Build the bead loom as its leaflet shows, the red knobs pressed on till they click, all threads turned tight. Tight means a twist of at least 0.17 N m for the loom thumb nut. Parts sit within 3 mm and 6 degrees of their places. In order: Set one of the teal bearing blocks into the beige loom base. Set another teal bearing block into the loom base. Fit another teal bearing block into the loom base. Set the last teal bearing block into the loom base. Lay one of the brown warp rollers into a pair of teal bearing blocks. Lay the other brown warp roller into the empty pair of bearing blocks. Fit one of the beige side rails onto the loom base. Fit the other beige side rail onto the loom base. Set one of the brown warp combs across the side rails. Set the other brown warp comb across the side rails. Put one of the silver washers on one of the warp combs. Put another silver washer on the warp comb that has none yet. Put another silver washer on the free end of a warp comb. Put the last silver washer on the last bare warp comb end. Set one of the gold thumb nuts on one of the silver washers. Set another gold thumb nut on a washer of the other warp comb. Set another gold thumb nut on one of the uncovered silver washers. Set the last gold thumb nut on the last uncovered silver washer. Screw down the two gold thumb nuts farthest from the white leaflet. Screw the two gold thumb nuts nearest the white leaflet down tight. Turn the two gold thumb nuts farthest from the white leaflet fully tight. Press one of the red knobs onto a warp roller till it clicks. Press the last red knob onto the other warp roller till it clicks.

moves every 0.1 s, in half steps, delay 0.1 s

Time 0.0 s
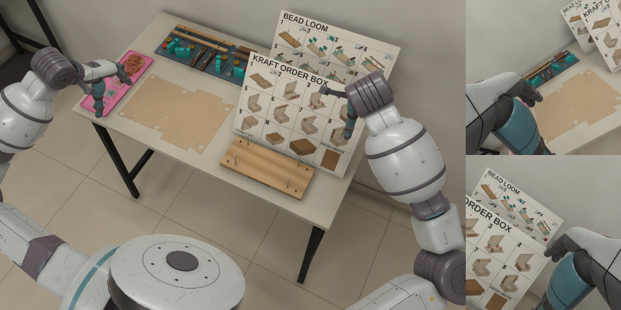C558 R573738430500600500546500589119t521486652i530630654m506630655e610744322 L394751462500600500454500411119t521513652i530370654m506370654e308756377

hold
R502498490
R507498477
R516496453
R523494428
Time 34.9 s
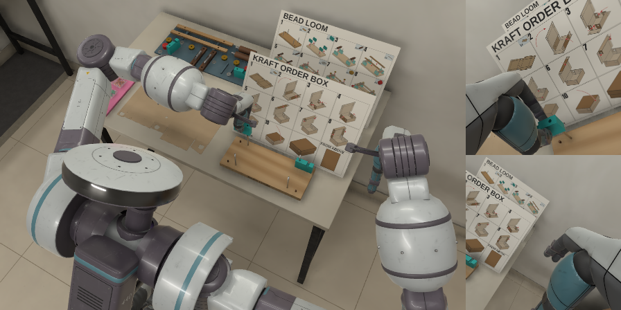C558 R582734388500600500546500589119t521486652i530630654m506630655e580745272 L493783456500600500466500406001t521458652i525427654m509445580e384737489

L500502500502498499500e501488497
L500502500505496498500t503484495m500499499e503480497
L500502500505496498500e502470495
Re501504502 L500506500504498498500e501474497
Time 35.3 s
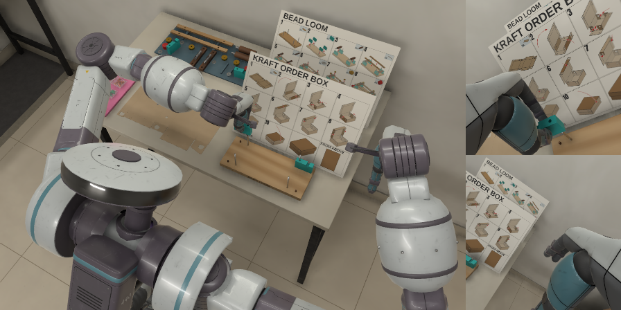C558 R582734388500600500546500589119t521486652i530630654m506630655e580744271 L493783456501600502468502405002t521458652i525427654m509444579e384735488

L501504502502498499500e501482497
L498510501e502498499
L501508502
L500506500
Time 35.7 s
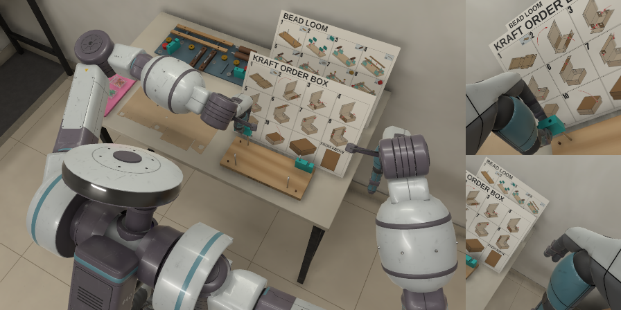C558 R582734388500600500546500589119t521486652i530630654m506630655e580745271 L493785456501600503469503405002t522458652i525427654m509444579e384732488

hold
L500502500
hold
hold
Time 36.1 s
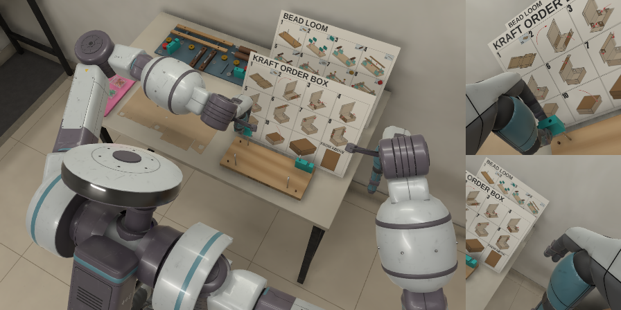C558 R582734388500600500546500589119t521486652i530630654m506630655e580745271 L493785456501600503469504405002t522458652i525427654m509444579e384732488

hold
L500516500500502500500
L500534500
L498552501500504500500e497528503
L499560503500504500500e494530505
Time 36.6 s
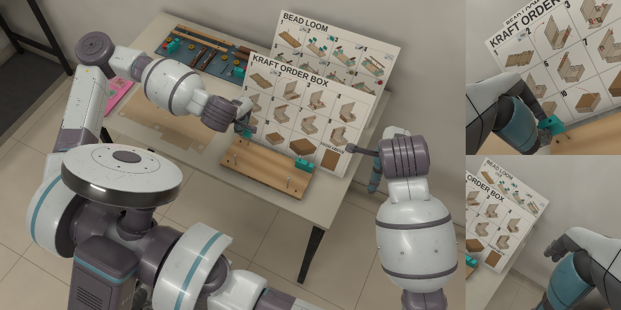C558 R582734387500600500546500589119t521486652i530630654m506630655e580745271 L493787456501600503468503405002t522458652i525427654m509444579e384735488

L500562500500504500500e495530504
L501556502t503488497i501512496
L500544500t501495499i500503499
L500548500t499498499i500498500
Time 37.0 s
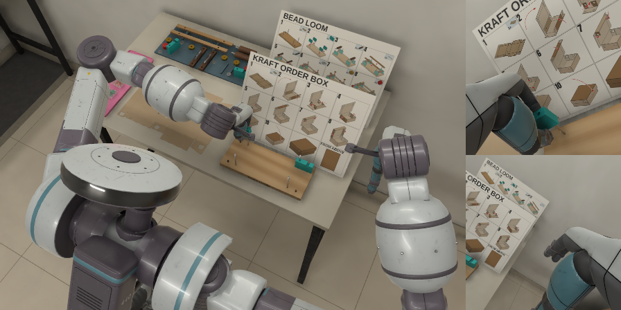C558 R581734387500600500546500589119t521486652i530630654m506630655e580745271 L493796457502600504466504406002t521459653i525429654m509443577e383738489

L501548497496502502500t499498499i500497501m500500503
Lt499498499i500496501m500500503
L500546496t499498499m500500503
Lt499500499i500496500
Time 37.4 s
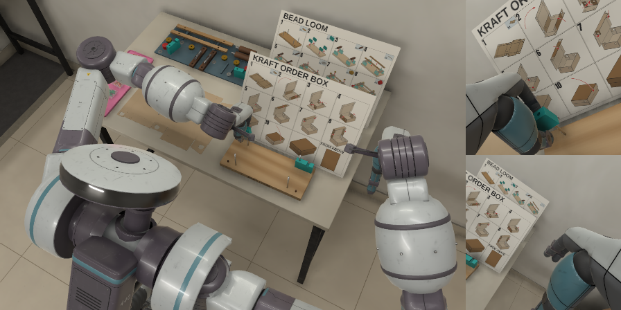C558 R581734387500600500546500589119t521486652i530630654m506630655e580745271 L493797457501600505465505406007t522462653i525427654m509444574e383739489

Lt499501499i499496500
Lm500500505
Lm500500507
Lt499498499
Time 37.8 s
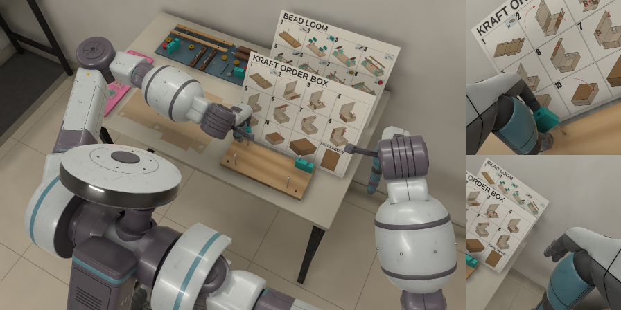C558 R581734387500600500546500589119t521486652i530630654m506630655e580745271 L493797457502600504465504406011t521464652i524422655m509444572e383739489

L501534493t499500500i500498500m499500515
L501522493t500501500i500497500m499499522
L501504493t501502501m499498520
L499490494t501501501i499498500m500497517e501486497
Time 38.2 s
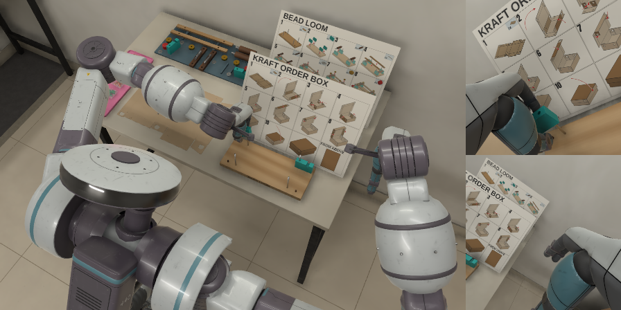C558 R581734387500600500546500589119t521486652i530630654m506630655e580745271 L493795456501600504465505406011t520465652i524420655m508446583e383739489

L500476496m500496518
L498462496m500496516
L498464496m500498506
Lm500502494
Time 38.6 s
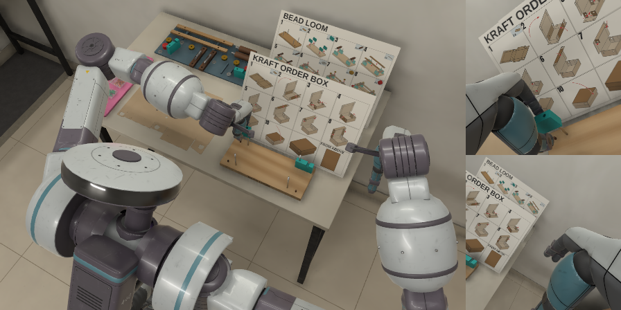C558 R582734388500600500546500589119t521486652i530630654m506630655e580745271 L492790455501600503465504406015t521466653i523418655m508441604e383735488

Lm500503492
L500502500m500503493
Lm500501497
L500500500m500501498
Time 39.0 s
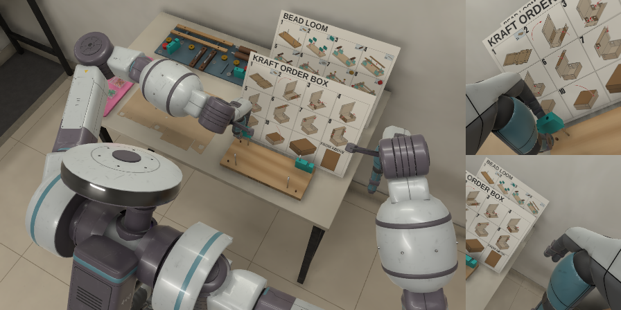C558 R582734388500600500546500589119t521486652i530630654m506630655e580744271 L492788455501600503465503406014t521466653i523418655m508444595e383734488

L500500504494502496500m500501498
L500500509489504490500
L497500512485504487500
L496500511485504487500t500498500i500501500
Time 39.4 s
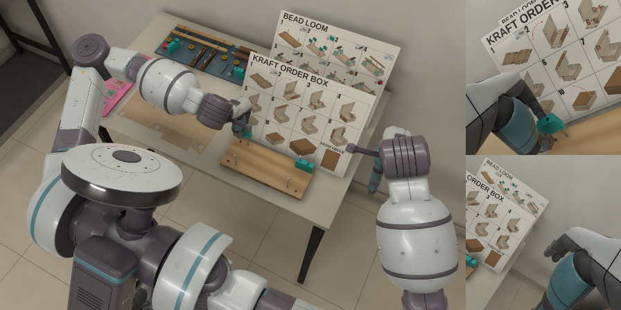C558 R582734387500600500546500589119t521486652i530630654m506630655e580744271 L492788456505600498464500407013t521466653i523418655m508445593e380736489

L498500505490504492500t500495500i500504500
L501502502
Lt500496500i500504500
Lt500496500i500504500
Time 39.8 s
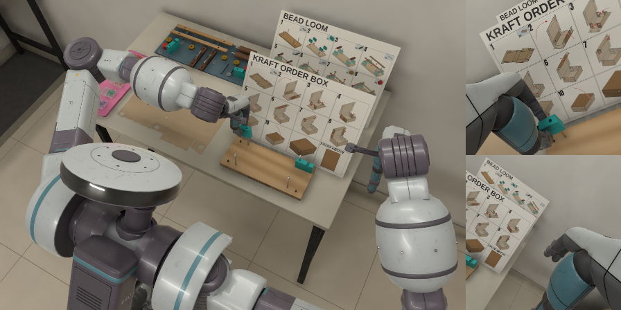C558 R581734388500600500546500589119t521486652i530630654m506630655e580744271 L492788457510599492461497408007t521461653i523422655m508445593e373740489

Lt500496500i501504500
L498500501t500496500i501505500
Lt500497499i500503499
Lt501491497i501509497m500500497
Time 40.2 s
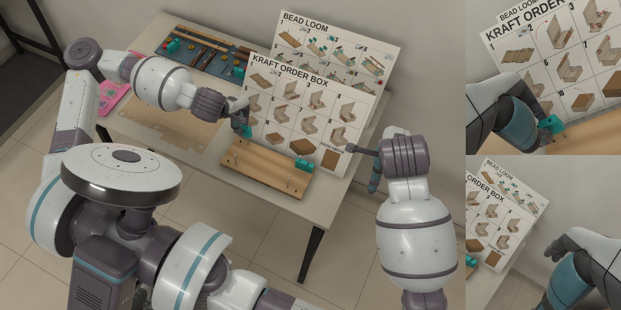C558 R582734388500600500546500589119t521486652i530630654m506630655e580744271 L492788457510599492461497408003t522458654i524425655m508445593e373740489

Lt501484494i502516494m500501496
Lt502482494i503517494m500501496
Li503517494m500500496
L501498497503500503500m500500496e509488500
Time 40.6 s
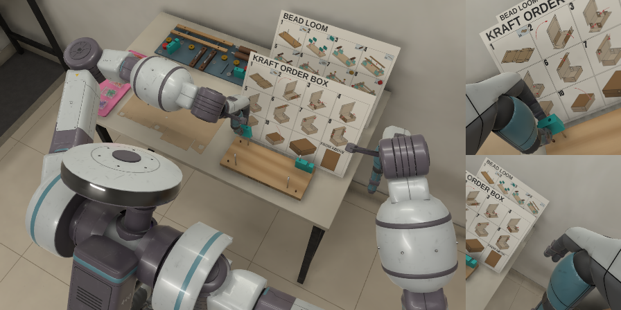C558 R582734388500600500546500589119t521486652i530630654m506630655e580744271 L492788457510599492461497408000t522457653i524426654m509446589e373740489

L503496497507502506500m500500496e517480499
L505494496510504508500m500500496
L505492496511504510500
L504496494511502510500m500500496
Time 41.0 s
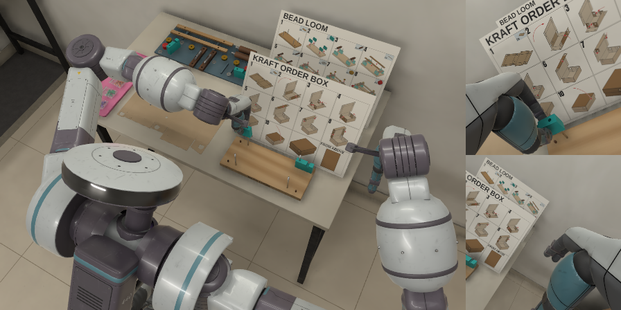C558 R582734388500600500546500589119t521486652i530630654m506630655e580745271 L493787457506600497460500408000t521457653i524426654m509446584e376737489

L502496495510502507500
L501498497506502504500m500499497
L500498500
hold
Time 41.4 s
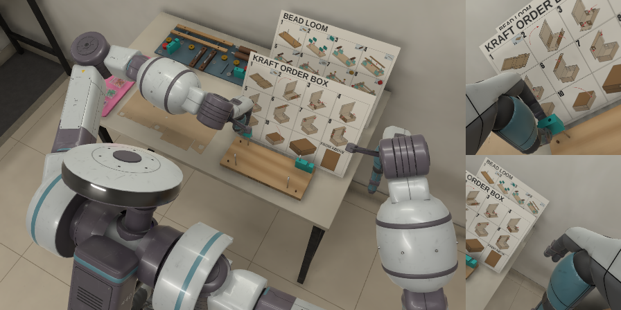C558 R582734388500600500546500589119t521486652i530630654m506630655e580745271 L493787456501600503459503409001t522457653i524426654m509445580e380734488

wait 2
L500504500500498500500
L501510497502498499500
L501514497503496501500
L499510498
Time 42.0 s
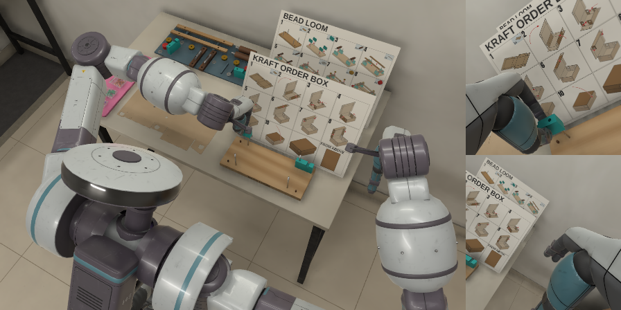C558 R582734388500600500546500589119t521486652i530630654m506630655e580745271 L493788456502600503460504409001t521457653i524426654m509445579e381734488

hold
L500506500500500500500
hold
hold
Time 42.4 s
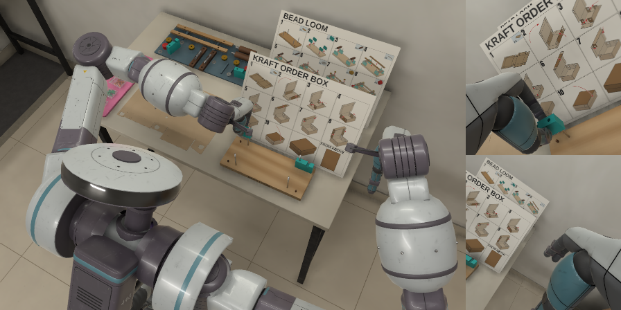C558 R581734387500600500546500589119t521486652i530630654m506630655e580745271 L493788456501600504461504408001t521457653i524426654m509445579e382735488

L502502499501500502500
L504500498502500504500
L504496498502500505500
L502494499503498507500
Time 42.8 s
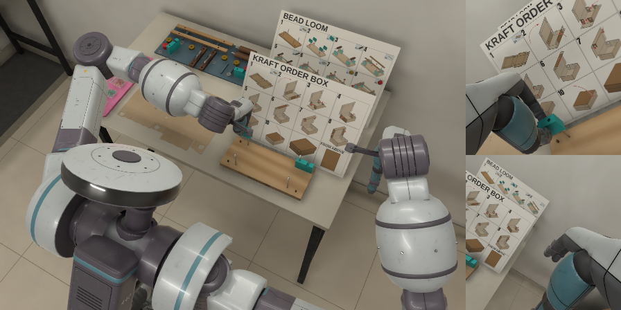C558 R581734388500600500546500589119t521486652i530630654m506630655e580745271 L493788456500600505461505408001t521457653i524426654m509445579e383734488

hold
hold
L500498500
hold
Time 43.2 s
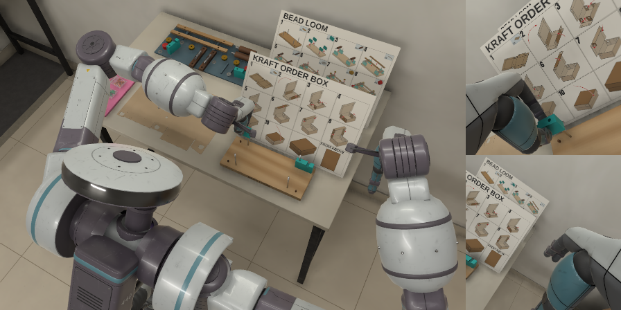C558 R582734387500600500546500589119t521486652i530630654m506630655e580745271 L493787456497600506462505408001t521457653i524426654m509445579e385733488

hold
L500504500
L500508500501500502500
L500512500
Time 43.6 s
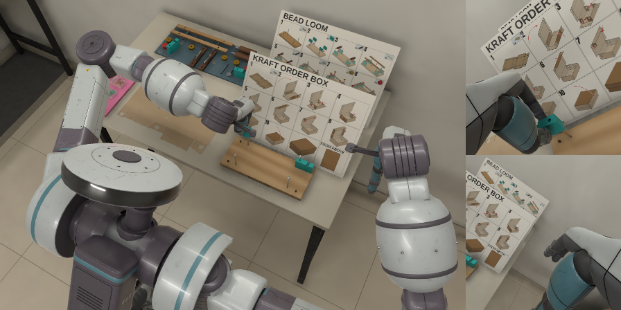C558 R582734388500600500546500589119t521486652i530630654m506630655e580745271 L493787456497600506462505408001t521457653i524426654m509445579e385733488

L500510500
Le500498500
hold
L500498500
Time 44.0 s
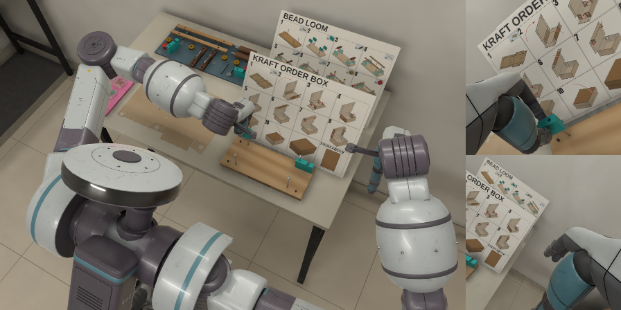C558 R582734388500600500546500589119t521486652i530630654m506630655e580745271 L493789456496600507462505408001t521457653i524426654m509445579e386733488

hold
L500508500502500499500
L500520500t504483494m500499499
L500536500501502497500
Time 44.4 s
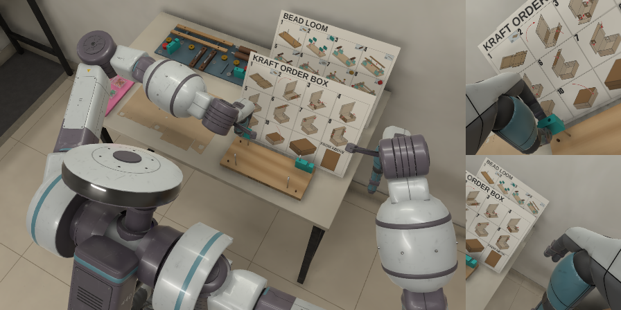C558 R582734387500600500546500589119t521486652i530630654m506630655e580745271 L493789456497600507462505408001t521457653i524426654m509445579e386733488

L501546502
L498546501501500497500e497524503
L500538500t503484495e499516503
L500526500t501492498i501508498
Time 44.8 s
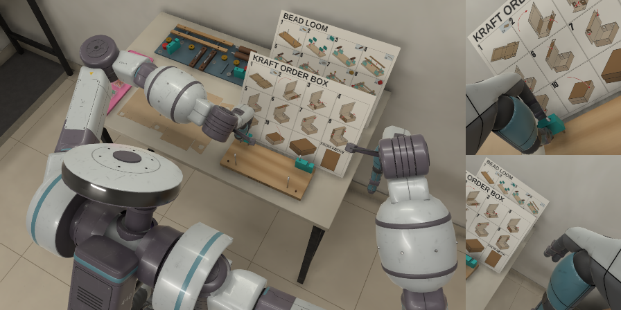C558 R581734388500600500546500589119t521486652i530630654m506630655e580745271 L493798456498600508461506408001t522457653i524426654m509444579e385738489

L500518500t500500499i500499500
L500512500t500501500
L501506502
Lt501500500i500499500
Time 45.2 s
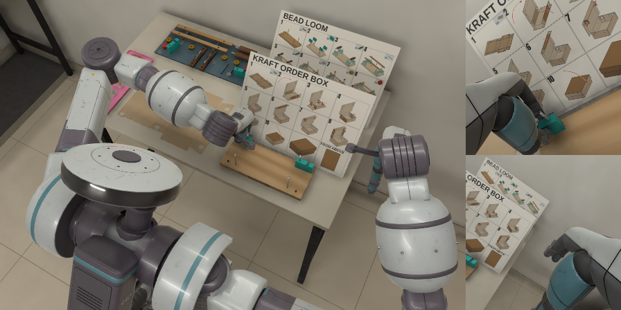C558 R582734388500600500546500589119t521486652i530630654m506630655e580745271 L493802456498600508461507408004t522459653i524425655m509444579e386740489

Lt501501500
Lt500505500i499495500m500500502
Lt500506500i499495500m500502505
Lm500502509
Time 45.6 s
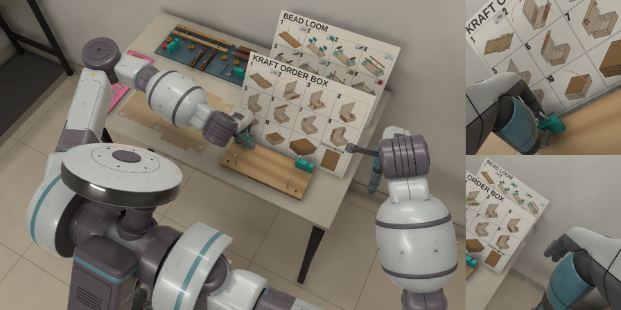C558 R582734388500600500546500589119t521486652i530630654m506630655e580745271 L493802456498600508461507408006t522460653i524424655m509444579e386740489

L500498500t500502500m500501505
L500484500500502500500m500502505
L498468501500504500500m500500507
L493442503499512498500m500500503e469468499
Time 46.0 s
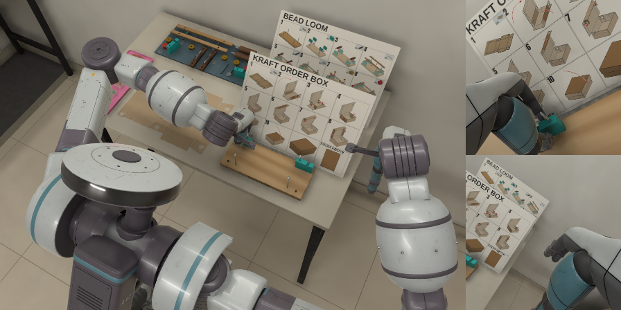C558 R582734388500600500546500589119t521486652i530630654m506630655e580745271 L493801456498600508461507408012t522465653i523419655m509446587e385740489

L480426509499522498500m500499503e439458497
L453432528498532501500m500499502e391472496
L429450547498540501500e345492491
L412478568496544500500e314520481
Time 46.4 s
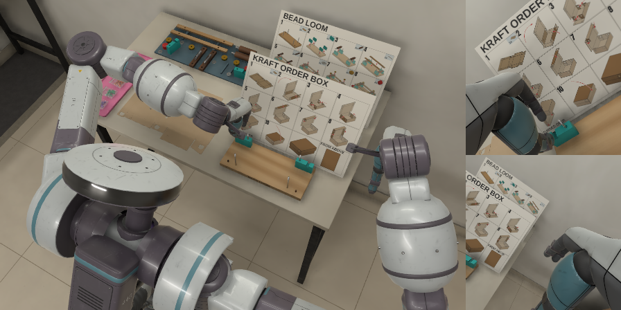C558 R582734388500600500546500589119t521486652i530630654m506630655e580745271 L491790458500600508451507413012t522465653i523419655m509446592e374733488

L408490583497546497500e311530465
L407504595497546499500e321538453
L412504606497546499500e342538446
L418500616496548500500e371532446
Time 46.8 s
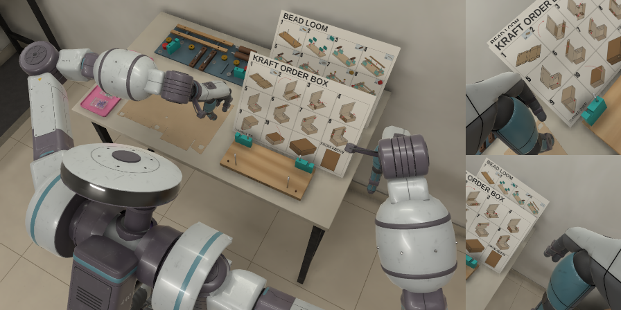C558 R581734388500600500546500589119t521486652i530630654m506630655e580745271 L471786474501600506424505435013t522465653i523419655m509446593e337738482

L423500620496548500500e402522452
L429502624498548501500
L432502627500546500500
L437506627498546501500
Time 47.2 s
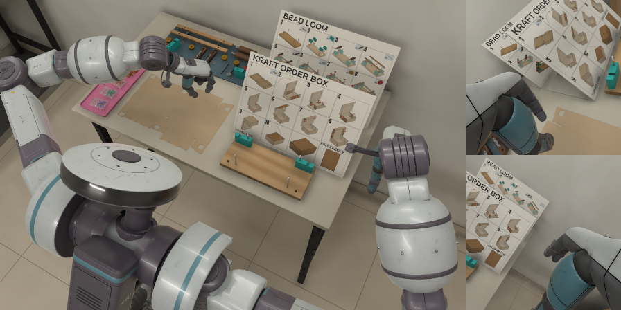C558 R581734387500600500546500589119t521486652i530630654m506630655e580744271 L455786498502600504407503464013t522465653i523419655m509446593e316743472

L439508628498548501500
L446514628499548503500e531516519
L448518629501548502500e545512526
L450520628501548502500e564512535
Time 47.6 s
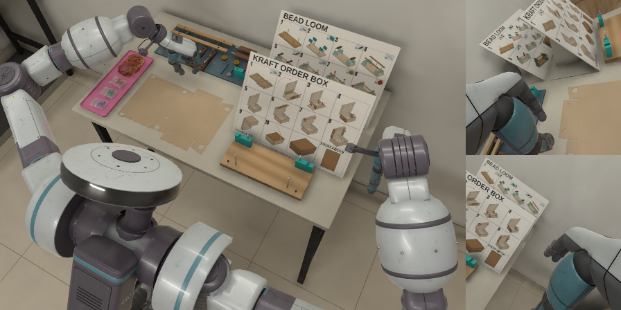C558 R581734388500600500546500589119t521486652i530630654m506630655e580745271 L442787524502600501400502496013t522465653i523419655m509445593e316748473

L450520628501548502500e582512542
L456522621502546504500e599510545
L461520614502542505500e612502544
L468518600502536505500e617496540
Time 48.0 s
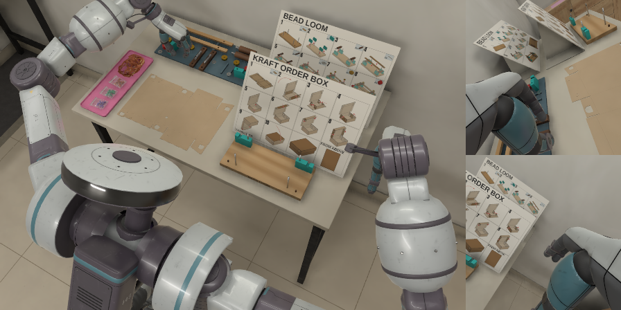C558 R581734388500600500546500589119t521486652i530630654m506630655e580745271 L432792549502600500404502529013t522465653i523419655m509445593e331751480

L472514585502530505500e612492531
L477512572502526505500e618490528
L480510564502524505500e625484520
L486510552502520505500
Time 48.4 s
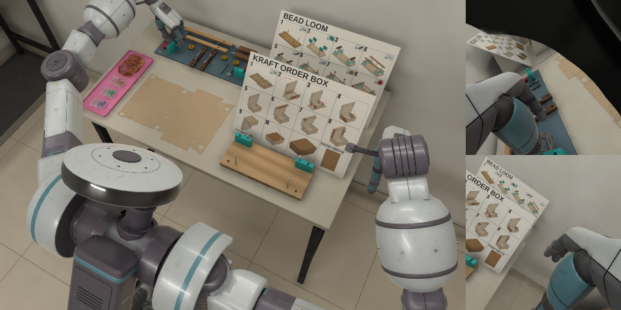C558 R582734388500600500546500589119t521486652i530630654m506630655e580745271 L425795568502600499413502550013t522465653i523419655m509445593e354750487

L489506540502514505500
L496504520502508505500
hold
L498498501
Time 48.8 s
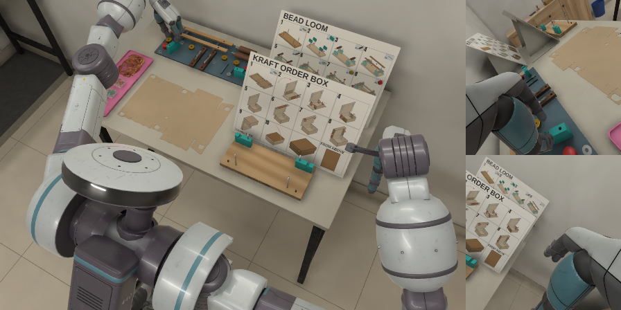C558 R582734388500600500546500589119t521486652i530630654m506630655e580745271 L423796576501600499419502558013t522465653i523419655m509445593e377747489

hold
hold
hold
L500502500
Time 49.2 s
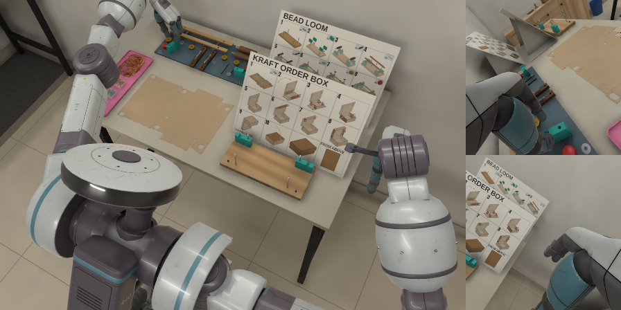C558 R581734388500600500546500589119t521486652i530630654m506630655e580745271 L422796576499600500419500559013t522465653i523419655m509445593e378747489

L500510500
L499522498501502502500
L499534498
L499540498501502502500i500501500
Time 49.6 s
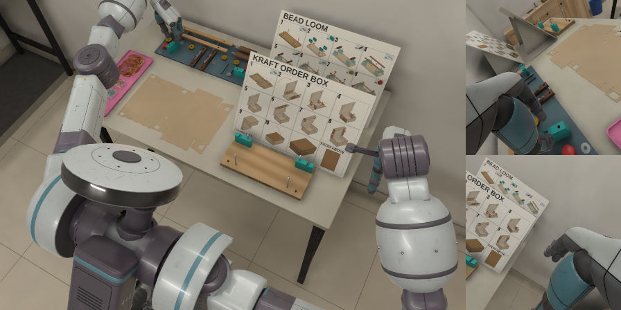C558 R582734387500600500546500589119t521486652i530630654m506630655e580745271 L422797576499600500419499559013t522465653i523419655m509445593e377748489

L498532501t499496500i500504500
L500518500i500504500
Li501505500
Lt500497500i500505500
